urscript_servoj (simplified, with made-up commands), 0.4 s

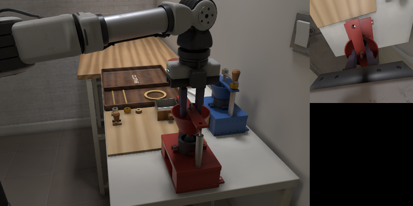R joints 40 102 -90 71 -79 94 -74, 857 -44 1027, 0 0 -100, 97 26 0, 26. Torso joints 665. Camera 810 -624 1328, -6 90 -44, 100 6 -1
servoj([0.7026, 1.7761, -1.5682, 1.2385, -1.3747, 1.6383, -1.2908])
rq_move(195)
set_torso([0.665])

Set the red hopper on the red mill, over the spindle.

servoj([0.7077, 1.7710, -1.5713, 1.2495, -1.3779, 1.6315, -1.2857])
rq_move(254)
